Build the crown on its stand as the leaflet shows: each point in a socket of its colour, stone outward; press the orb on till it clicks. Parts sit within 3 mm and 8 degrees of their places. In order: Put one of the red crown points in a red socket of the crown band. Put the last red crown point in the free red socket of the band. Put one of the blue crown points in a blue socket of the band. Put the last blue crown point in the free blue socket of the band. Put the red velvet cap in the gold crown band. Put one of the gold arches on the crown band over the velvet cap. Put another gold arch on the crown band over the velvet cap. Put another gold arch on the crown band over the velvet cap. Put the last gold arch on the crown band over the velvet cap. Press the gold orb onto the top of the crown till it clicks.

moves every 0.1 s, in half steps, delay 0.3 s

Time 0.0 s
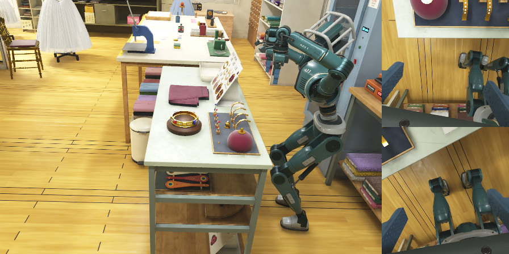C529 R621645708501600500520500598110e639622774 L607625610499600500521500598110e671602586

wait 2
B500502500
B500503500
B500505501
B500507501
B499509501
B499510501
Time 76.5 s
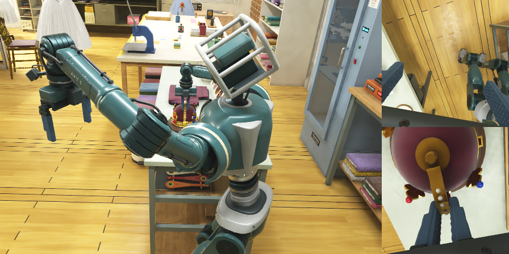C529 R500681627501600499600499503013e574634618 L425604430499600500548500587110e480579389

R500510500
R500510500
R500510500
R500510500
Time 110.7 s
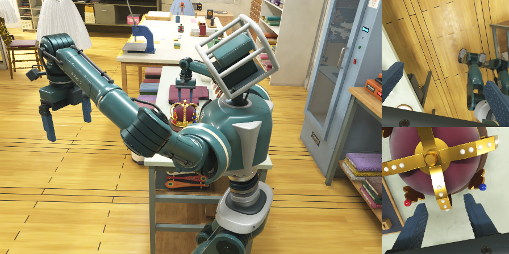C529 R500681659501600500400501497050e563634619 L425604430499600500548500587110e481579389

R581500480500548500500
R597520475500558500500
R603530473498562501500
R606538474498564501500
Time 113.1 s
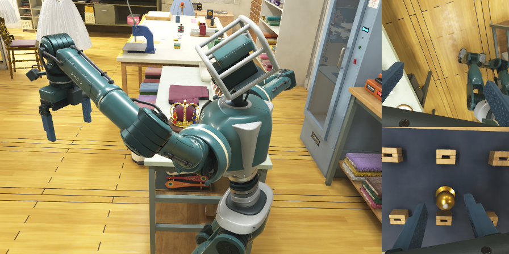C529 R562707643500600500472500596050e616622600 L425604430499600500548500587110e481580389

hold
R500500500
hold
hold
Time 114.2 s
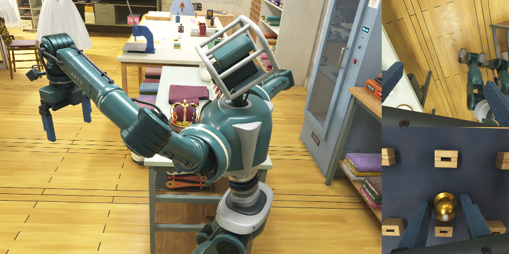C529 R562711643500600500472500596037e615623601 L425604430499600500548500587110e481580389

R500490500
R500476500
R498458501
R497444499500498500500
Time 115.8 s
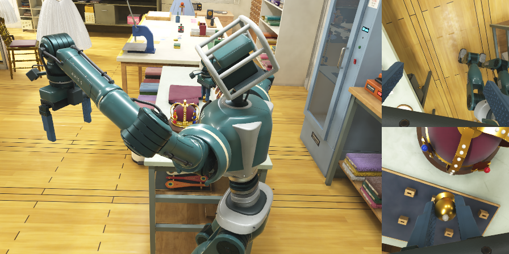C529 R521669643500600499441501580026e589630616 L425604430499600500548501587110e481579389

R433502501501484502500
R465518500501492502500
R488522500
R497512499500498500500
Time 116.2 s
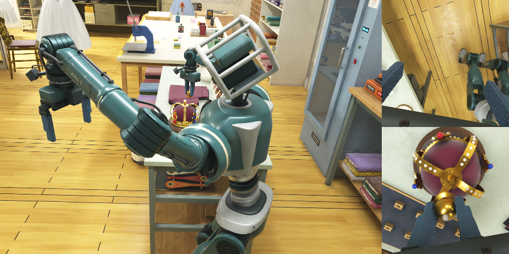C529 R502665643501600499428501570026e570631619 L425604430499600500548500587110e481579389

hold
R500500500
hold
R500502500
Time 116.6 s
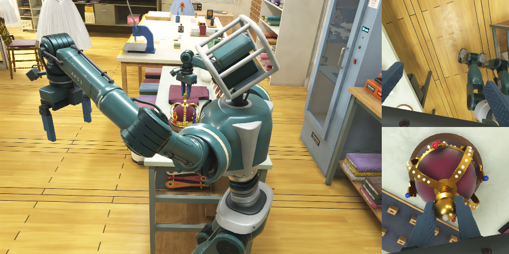C529 R501668643501600499427501568026e569632619 L425604430499600500548500587110e481579389

R499506498
R499510498501502502500
R499510498
R497510499
R497510499
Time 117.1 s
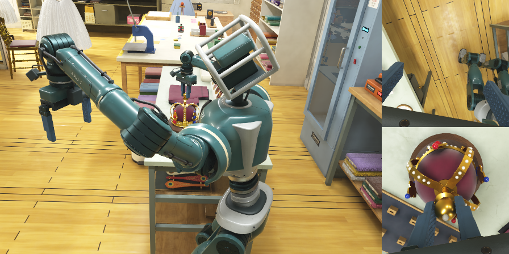C529 R500669643501600499427501568026e569632619 L425604430499600500548500587110e481579389

R499510498
R500510500
R500510500
R500510500
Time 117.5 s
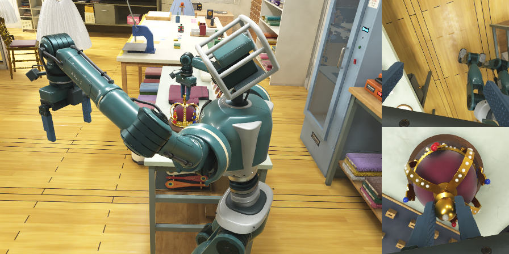C529 R500671643500600500428500569026e569633619 L425604430499600500548500587110e481579389

R500510500
R500510500
R500510500
R500508500
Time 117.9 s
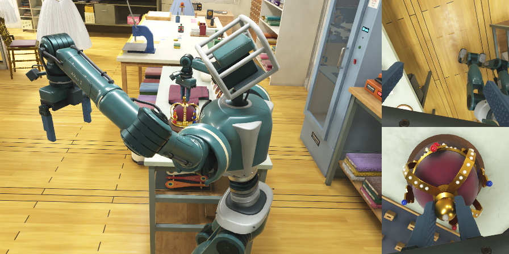C529 R500674643500600500428500569026e570633619 L425604430499600500548500587110e481579389

R500508500
R500510500
R500512500
R500510500
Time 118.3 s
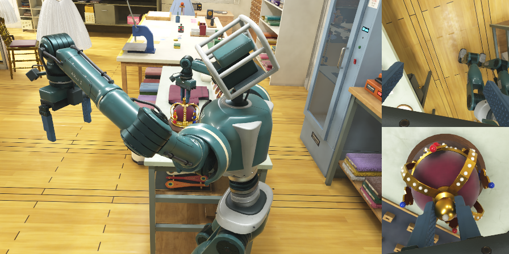C529 R500675642500600500428500569026e570634619 L425604430499600500548500587110e481579389

R500508500
R500508500
hold
hold
R500500500
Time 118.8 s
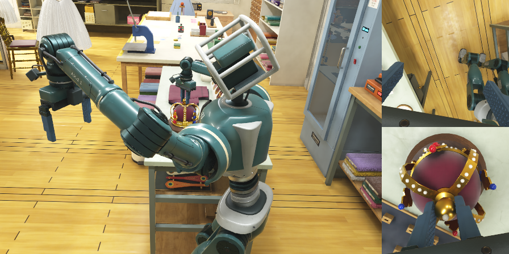C529 R500677642500600500428500569026e570634619 L425604430499600500548500587110e481579389

hold
hold
hold
R500502500500500500530
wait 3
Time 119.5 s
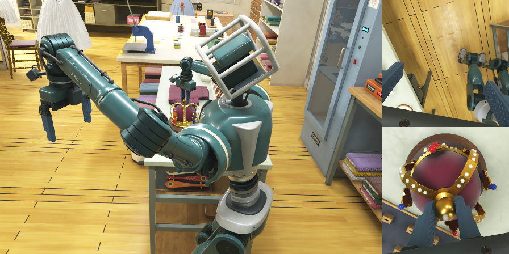C529 R500677642500600500428500569028e570634619 L425604430499600500548500587110e481579389

hold
hold
R500494500
R501484502
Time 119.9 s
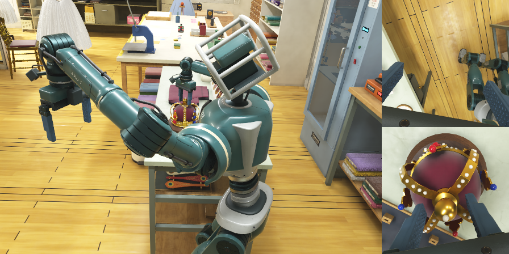C529 R500677642500600500428500569056e570634619 L425604430499600500548500587110e481579389

R500468500
R501448497
R501434486
R500430458
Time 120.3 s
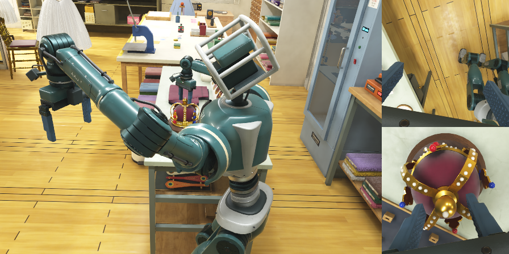C529 R500675643500600500428500569056e570634619 L425604430499600500548500587110e481579389

R501438427502500499500
R501458404
R502478390
R502490387e505486501
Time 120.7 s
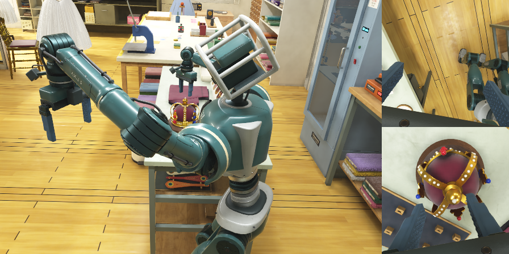C529 R500660634500600500428500569056e569630619 L425604430499600500548501587110e481579389

R503494391e502482499 Le502498499
R503496403e493488500
R501498420
R499498444
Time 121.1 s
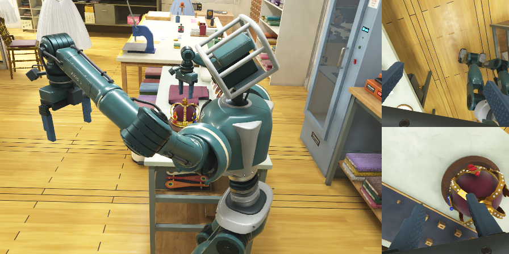C529 R500656614500600501428499569056e570629619 L425604430499600500548501587110e481579389

R500500465
Re502490499
hold
R500500500
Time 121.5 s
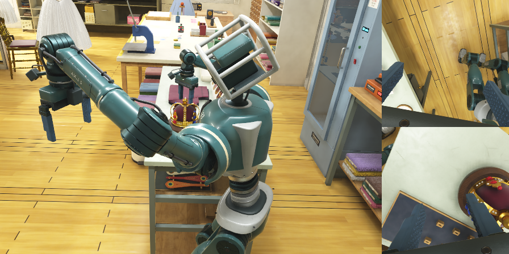C529 R500655598500600501428500569056e567627619 L425604430499600500548500587110e481579389

hold
hold
hold
hold
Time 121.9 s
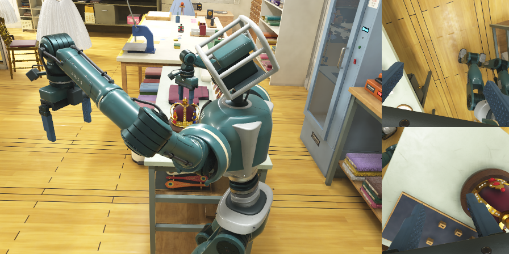C529 R500656598501600500428500569056e568626619 L425604430499600500548500587110e481579389

hold
hold
hold
hold
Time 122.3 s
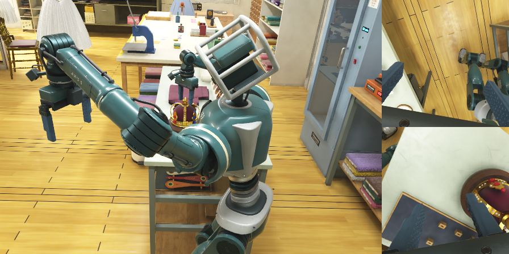C529 R500656598500600500428500569056e568626619 L425604430499600500548500587110e481579389

hold
hold
hold
hold
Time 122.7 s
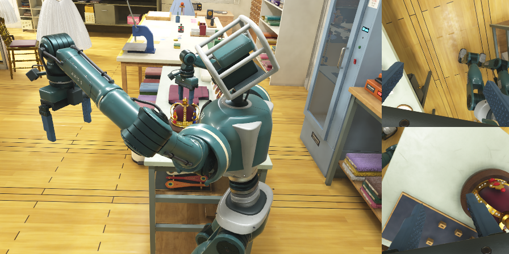C529 R500656598500600500428500569056e568626619 L425604430499600500548500587110e481579389

done
